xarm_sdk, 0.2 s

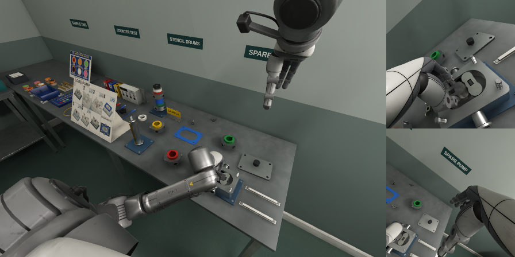R 558 74 508, 0 0 -100, 100 0 0, 104, tips 9 -10 133, 25 112 135, 7 113 135, -11 113 131. L 550 184 69, 2 -1 -100, -100 3 -2, 22, tips 15 -31 134, 26 -69 136, 7 -69 135, -11 -46 60. Base. Head 31 41. Camera 127 45 720, 64 39 -66, 52 -85 0
right.set_servo_cartesian([557.6, 73.7, 508.5, -179.9, 0.1, 90.0])
right.set_gripper_position(850)
right.move_thumb(8.8, -10.0, 133.1)
right.move_index(24.9, 112.2, 134.9)
right.move_middle(6.5, 112.7, 135.3)
right.move_ring(-11.4, 113.1, 131.3)
left.set_servo_cartesian([550.4, 184.3, 69.4, -178.7, -0.7, -91.6])
left.set_gripper_position(178)
left.move_thumb(15.4, -31.1, 133.8)
left.move_index(26.1, -69.1, 135.5)
left.move_middle(7.4, -68.8, 135.0)
left.move_ring(-10.8, -46.3, 60.2)
base.move(0.0, 0.0, 0.0)
head.move(31.5, 41.2)

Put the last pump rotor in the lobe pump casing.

right.set_servo_cartesian([557.6, 73.6, 508.5, -179.8, 0.1, 90.0])
left.set_servo_cartesian([550.6, 184.6, 64.3, -178.6, -0.7, -91.6])
left.set_gripper_position(54)
left.move_thumb(11.4, -56.1, 125.7)
left.move_index(24.7, -59.2, 132.5)
left.move_middle(5.8, -56.0, 129.2)
left.move_ring(-10.8, -45.9, 60.3)
base.move(0.1, 0.0, 0.0)
